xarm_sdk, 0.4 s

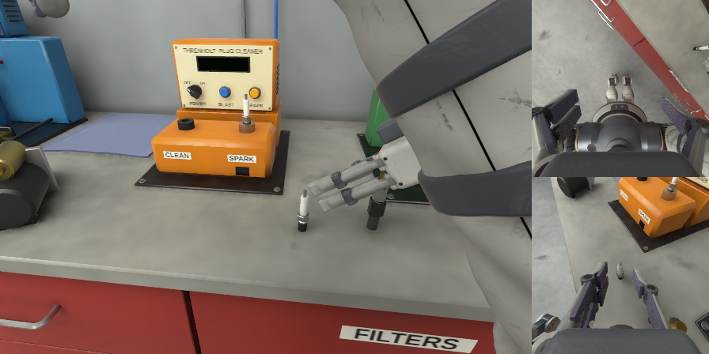R 328 -354 103, 72 26 -64, 34 -94 -1, 41. L 280 -5 322, 0 0 -100, 0 -100 0, 120. Camera 108 -56 323, 68 -54 -50, -62 -79 0
right.set_servo_cartesian([327.7, -353.8, 102.8, -179.5, -49.8, 19.5])
right.set_gripper_position(289)
left.set_servo_cartesian([280.3, -4.9, 321.8, 180.0, -0.2, 0.0])
left.set_gripper_position(850)

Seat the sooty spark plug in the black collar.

right.set_servo_cartesian([361.5, -340.9, 68.0, -179.6, -49.9, 19.5])
left.set_servo_cartesian([281.0, -4.9, 321.6, 180.0, -0.1, 0.0])
